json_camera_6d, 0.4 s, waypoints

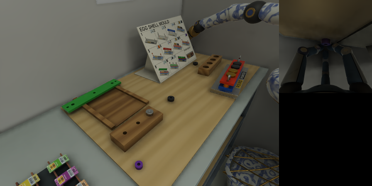R 248 -330 1192, -57 41 72, -74 12 -66, 11, tips 0 -14 146, 12 7 147, -11 7 146. Base. Camera 425, -5 -83 -55
{"arm": {"position": [0.248, -0.330, 1.192], "rotation": [0.354, 0.905, -0.236, -0.744, 0.120, -0.657], "gripper": 0.011, "thumb": [0.000, -0.014, 0.146], "index": [0.012, 0.007, 0.147], "middle": [-0.011, 0.007, 0.146]}, "base": [0.000, 0.000, 0.000]}

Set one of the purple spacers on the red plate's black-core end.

{"arm": {"position": [0.333, -0.307, 1.157], "rotation": [0.511, 0.679, -0.527, -0.815, 0.188, -0.548], "gripper": 0.012, "thumb": [0.000, -0.014, 0.146], "index": [0.012, 0.007, 0.146], "middle": [-0.012, 0.007, 0.146]}, "base": [0.000, 0.000, 0.000]}
